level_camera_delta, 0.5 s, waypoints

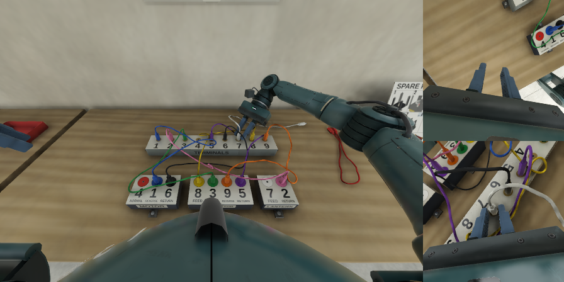R 111 373 396, -51 70 -49, -70 -1 72, 20. L -420 223 216, 22 94 25, 74 0 -67, 30. Base. Head 0 46. Camera 433, 0 72 70, 100 0 0

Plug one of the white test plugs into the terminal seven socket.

R506485506500500499509 L500500500500500500500 B500500500 E501500
